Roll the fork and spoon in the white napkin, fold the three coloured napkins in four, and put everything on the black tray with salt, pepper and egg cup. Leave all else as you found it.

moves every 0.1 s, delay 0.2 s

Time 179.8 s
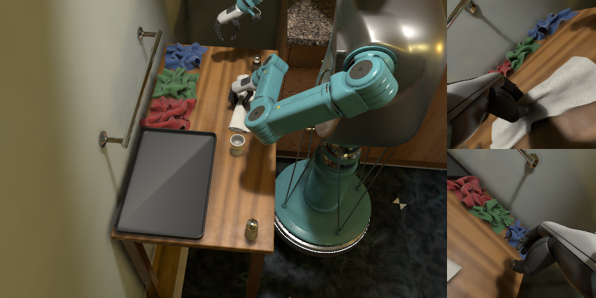C553 R504739560500600500400500510024t515527624i521566625m504566625e582670604 L517767502500600500600500490003t515460623i521443624m504442625e530710427

L498491500500500502500t501492497i500508498m500504499
L498491501t501491497i500508497
L498491500500500502500t501491497i499508497m500503499
L498491500500500502500t501489496i499509496m500503498
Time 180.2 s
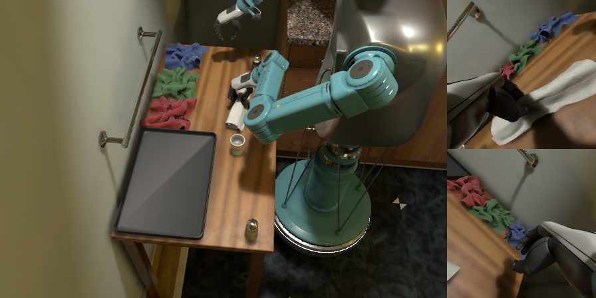C553 R504739560500600500400500510024t515527624i521566625m504566625e582670604 L516764502498600500599502490000t516459622i521444625m504444624e529709428

L498492500500500502500t501488495i499510496
L498494500t502487495m500503498
L499496500
hold
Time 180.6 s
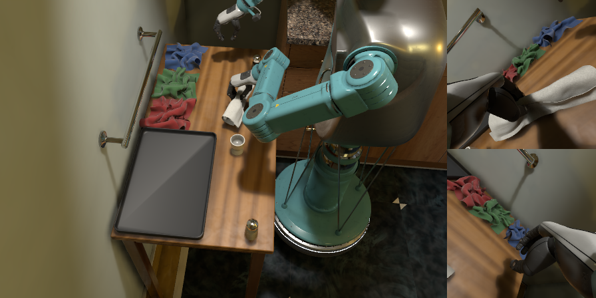C553 R504739560500600500400500510024t515527624i521566625m504566625e582670604 L515760502496600500599504490000t515458622i521444625m504445624e528708428

L500499501
hold
L500499500
hold
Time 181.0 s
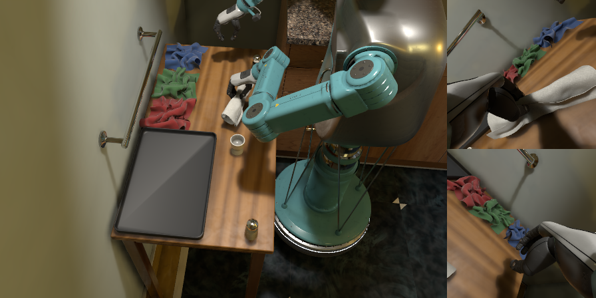C553 R504739560500600500400500510024t515527624i521566625m504566625e582670604 L515760502496600500599504490000t515458622i521444625m504445623e528707428

hold
hold
hold
L499499500501499500500
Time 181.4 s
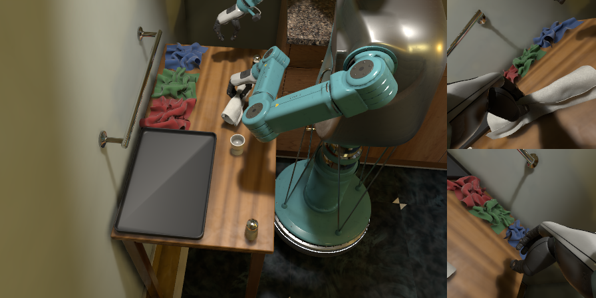C553 R504739560500600500400500510024t515527624i521566625m504566625e582670604 L515760502496600500599504490000t515458622i521444625m504445623e528707428

L497498500
L495495500501499501500
L493493499502499501500
L490491499503498501500
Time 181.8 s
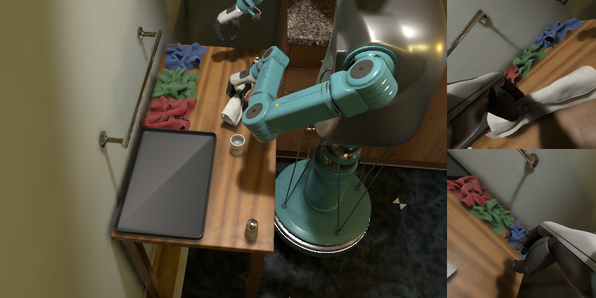C553 R504739560500600500400500510024t515527624i521566625m504566625e582670604 L514759502495600501600505491000t515458622i521444625m504445623e528707428

L488489499503497501500e494493496
L487487499503497501500e493492497
L487487499503497500500
L486489497503497501500
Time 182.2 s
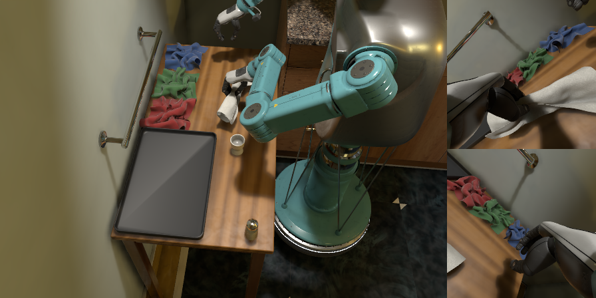C553 R504739560500600500400500510024t515527624i521566625m504566625e582670604 L510755502494600504600507495000t515458622i521444625m504445623e526706426

L485490495503497501500
L485491492502497501500
L485492489502497502500
L484493486502497502500
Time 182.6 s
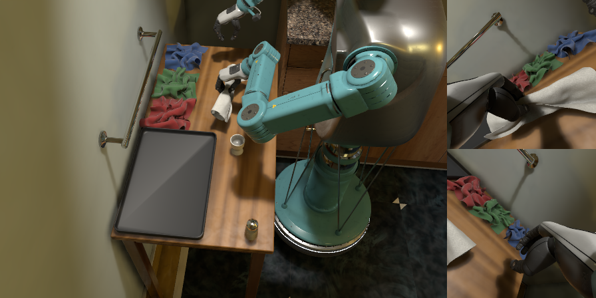C553 R504739560500600500400500510024t515527624i521566625m504566625e582670604 L504750501493599508600507499000t515458622i521444625m504445623e524703424

L483495484501497502500
L482496483501497502500
L482495483501497503500e496494484
L483495482501497503500e496493484
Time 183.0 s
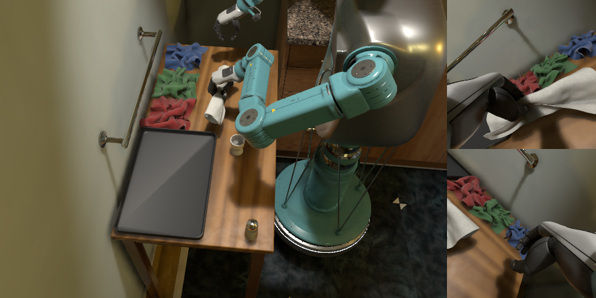C553 R504739560500600500400500510024t515527624i521566625m504566625e582670604 L497748495490599510599510504000t515458622i521444625m504445623e523702418

L484496481501497502500e497494483
L485498479501497501500e499496481
L487498477500498501500e499496479
L490498475500499501500e500496477
